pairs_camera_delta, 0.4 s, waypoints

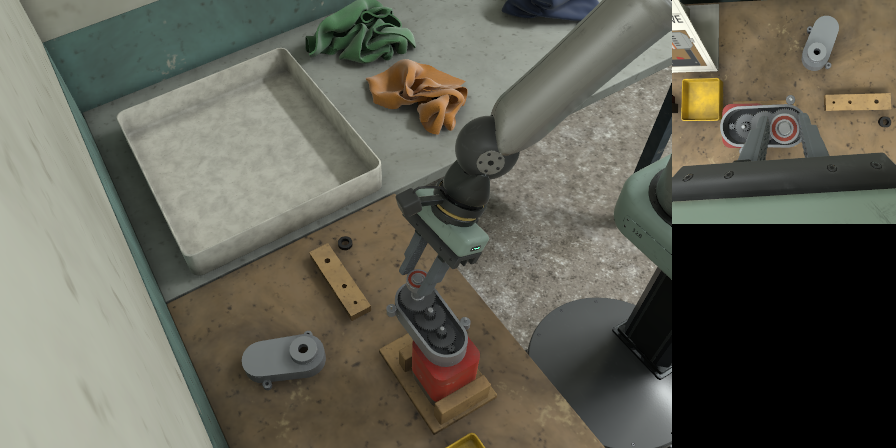R 116 75 904, -31 75 58, -53 -64 55, 34. Camera 987, -9 -61 -79

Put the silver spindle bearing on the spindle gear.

position x=+1 y=+6 z=+8 grip=-32
